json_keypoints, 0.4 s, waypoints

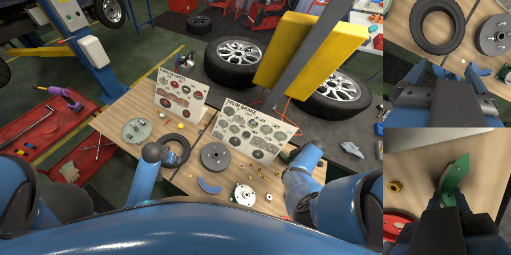R 408 -619 21, 0 0 -100, 87 -50 0, 38. L 334 123 220, 25 -9 -96, -19 -98 4, 94. Base. Camera 99 2 892, 53 2 -85, 3 -100 0
{"right": {"points": [408.0, -618.6, 141.2, 382.5, -604.1, 21.2, 432.8, -633.2, 21.1]}, "left": {"points": [304.1, 133.9, 335.6, 322.8, 67.0, 222.4, 344.5, 178.8, 217.3]}, "base": [0.0, 0.0, 0.000]}

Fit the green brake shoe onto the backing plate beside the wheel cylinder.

{"right": {"points": [405.4, -620.0, 173.2, 396.9, -614.9, 53.1, 414.6, -625.1, 53.2]}, "left": {"points": [303.9, 134.2, 335.6, 322.6, 67.2, 222.4, 344.3, 179.0, 217.2]}, "base": [0.0, 0.1, 0.000]}
